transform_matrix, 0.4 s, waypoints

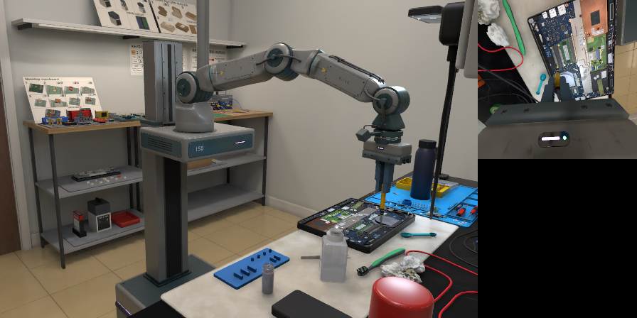R 771 63 130, 2 1 -100, -98 20 -2, 10. Base. Camera 1150 -848 409, -69 69 -23, 70 71 2
matrix: -0.203 -0.979 0.020 0.771 -0.979 0.203 0.008 0.063 -0.012 -0.018 -1.000 0.130; gripper: 0.010
base: 0.000 0.000 0.000

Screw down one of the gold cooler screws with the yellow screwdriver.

matrix: -0.885 -0.465 0.018 0.768 -0.465 0.885 0.005 0.066 -0.018 -0.004 -1.000 0.129; gripper: 0.000
